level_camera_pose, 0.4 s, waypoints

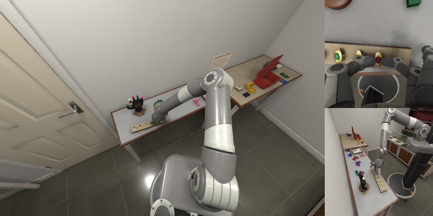R -48 914 512, -14 96 23, 93 5 36, 12, tips 0 -19 159, 30 108 170, 0 16 160, -30 108 170. Camera 952, 0 82 58, 100 0 0
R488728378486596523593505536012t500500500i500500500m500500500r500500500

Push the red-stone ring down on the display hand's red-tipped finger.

R487718378485595527593505536000t500513492i500491506m500482490r500492505
